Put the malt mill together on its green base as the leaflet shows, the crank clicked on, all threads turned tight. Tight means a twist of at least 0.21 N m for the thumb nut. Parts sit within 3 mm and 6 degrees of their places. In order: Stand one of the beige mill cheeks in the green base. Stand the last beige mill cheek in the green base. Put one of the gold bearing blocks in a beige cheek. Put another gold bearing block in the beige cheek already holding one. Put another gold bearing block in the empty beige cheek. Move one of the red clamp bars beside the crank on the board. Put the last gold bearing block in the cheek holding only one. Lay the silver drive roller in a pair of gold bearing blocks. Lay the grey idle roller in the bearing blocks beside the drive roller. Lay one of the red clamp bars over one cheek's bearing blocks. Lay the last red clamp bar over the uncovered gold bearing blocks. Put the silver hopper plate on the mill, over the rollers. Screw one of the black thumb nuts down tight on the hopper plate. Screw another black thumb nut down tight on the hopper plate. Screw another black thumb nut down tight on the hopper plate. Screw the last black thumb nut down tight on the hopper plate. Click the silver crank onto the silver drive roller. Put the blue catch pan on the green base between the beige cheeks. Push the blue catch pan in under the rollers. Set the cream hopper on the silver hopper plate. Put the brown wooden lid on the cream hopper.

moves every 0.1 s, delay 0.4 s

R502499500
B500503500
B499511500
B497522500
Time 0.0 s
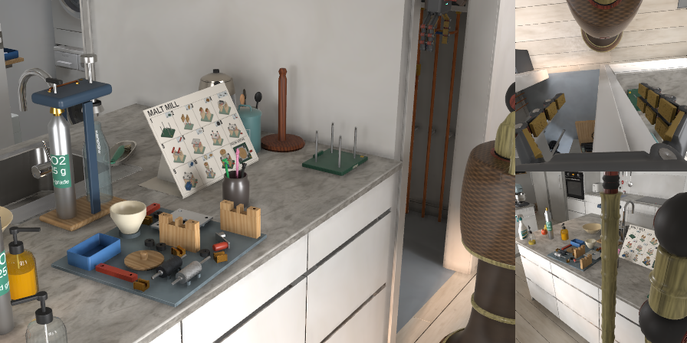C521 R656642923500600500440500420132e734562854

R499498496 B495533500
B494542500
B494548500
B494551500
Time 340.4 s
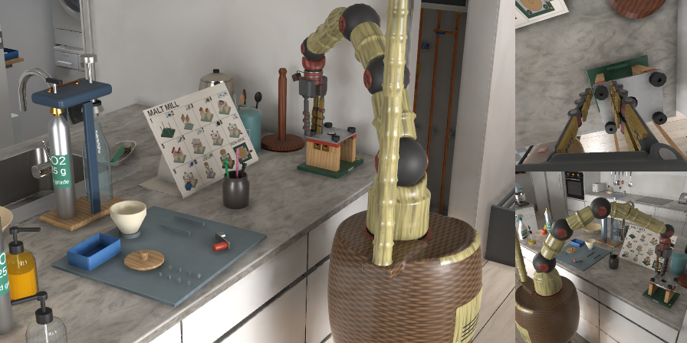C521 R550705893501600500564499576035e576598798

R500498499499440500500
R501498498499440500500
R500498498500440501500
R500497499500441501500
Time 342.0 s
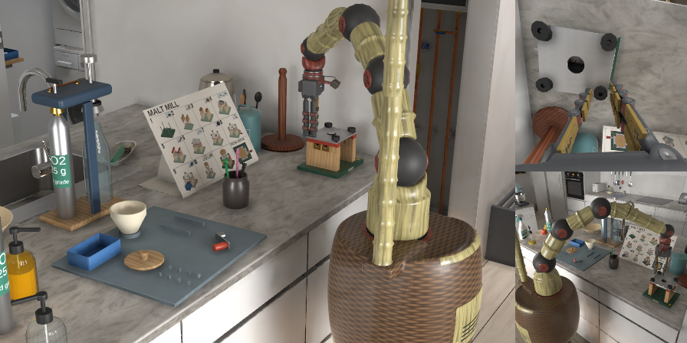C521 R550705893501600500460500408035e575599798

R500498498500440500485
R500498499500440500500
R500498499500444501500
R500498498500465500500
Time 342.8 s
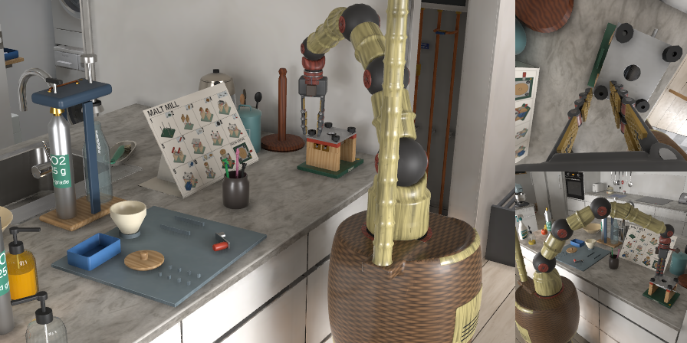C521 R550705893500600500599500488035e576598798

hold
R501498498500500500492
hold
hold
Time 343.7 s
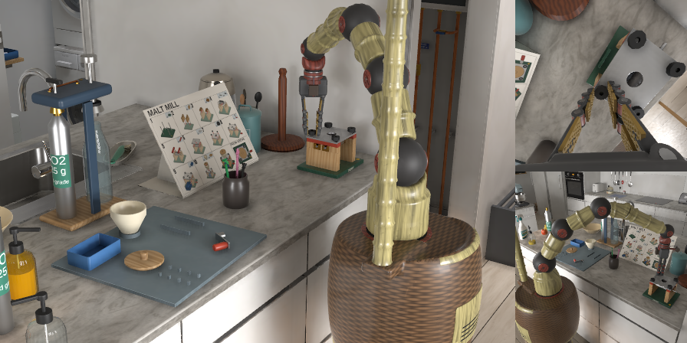C521 R550705893501600500600499500026e576598798

R501498498500561500500
R501498498500561500500
R501498497500561500500
R501498497500560500500
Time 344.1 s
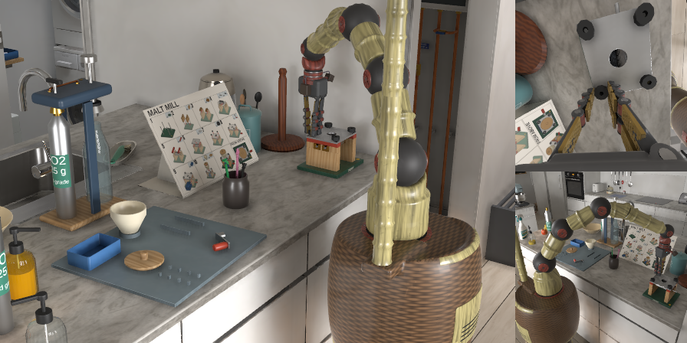C521 R550705893500600500562500422026e576598798

R501498497500560500500
R501498497500561500500
R501498497500561500500
R501498496500561500500
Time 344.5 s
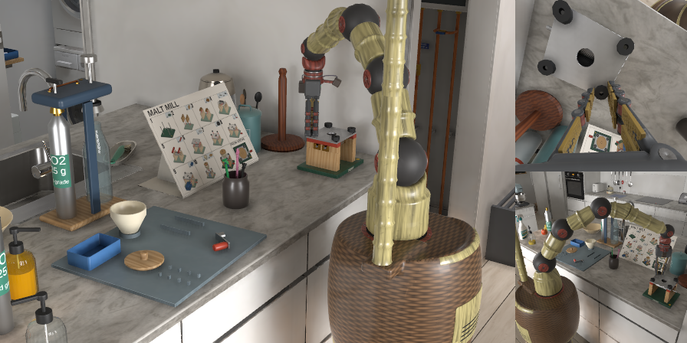C521 R550706894500600500479500402026e576598798

R501498496500561500500
R500498496500561500500
R500498497499561500500
R500498497499561500500
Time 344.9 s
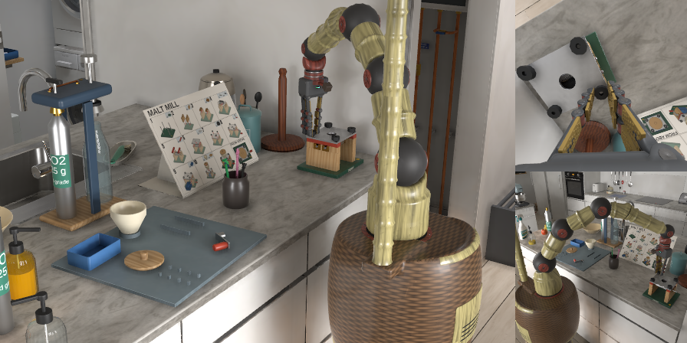C521 R550706894500600500417500445026e576598798

R500498497500561500500
R499498497500561500500
R499498497500561500500
R499498497500560500500
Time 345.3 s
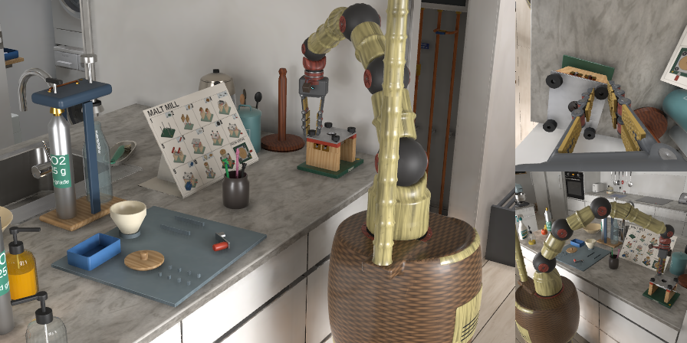C521 R551706894500600500409500541026e576598798

R499498498500560500500
R499498498500561500500
R499498498500561500500
R500498498500560500500
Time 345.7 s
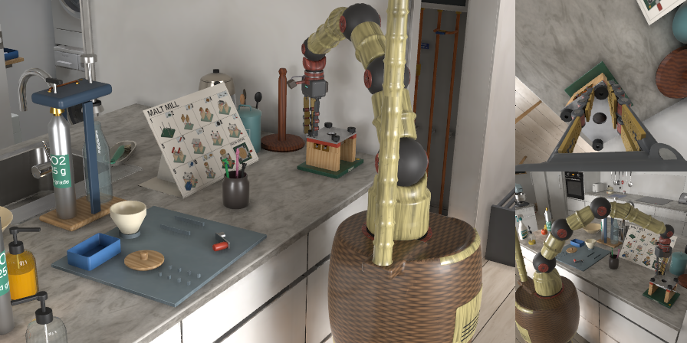C521 R551706893500600501474499597026e576598798

R500498498500556500510
R500498499500536500509
hold
R500498499500502500500
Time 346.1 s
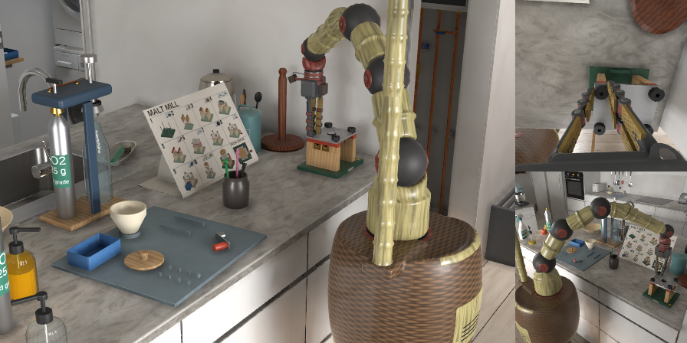C521 R550706893500600500558499581026e576598798

hold
hold
hold
hold
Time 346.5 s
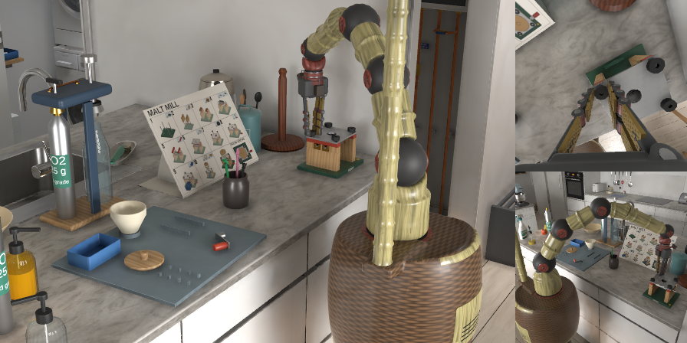C521 R550706893501600500587499550026e576599798

R501497498500496500500
R501498498500475500500
R500498498500453500500
R500498498500442500500
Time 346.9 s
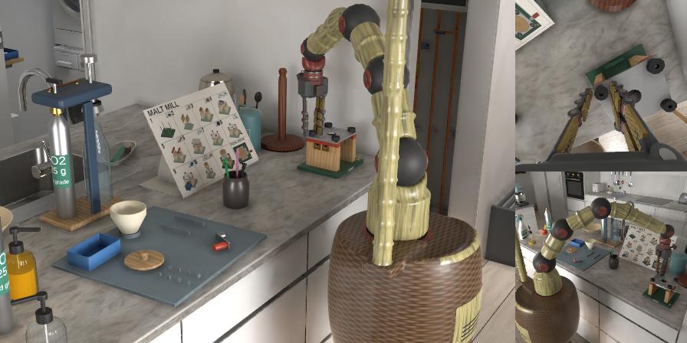C521 R550706893501600500587499549035e575599798

R500498498500440501500
R500498498500440501500
R501498498500440500500
R501498499500440500500
